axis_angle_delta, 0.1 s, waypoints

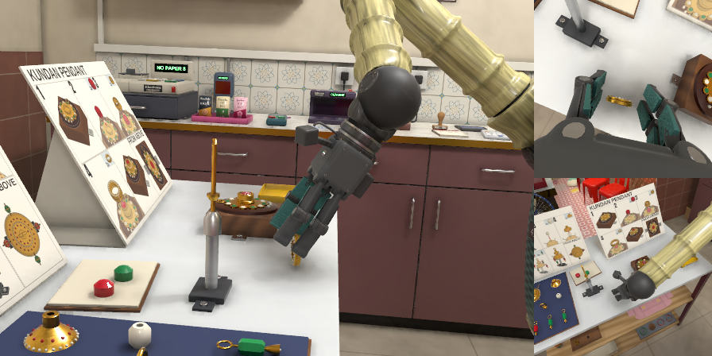R 623 167 901, 54 6 -84, 10 -99 0, 63. Camera 642 962 1152, 2 -98 -21, -100 -3 4

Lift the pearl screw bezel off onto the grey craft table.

position: 0.8 0.1 -0.4; rotation: -0.07 1.00 0.00 16.5
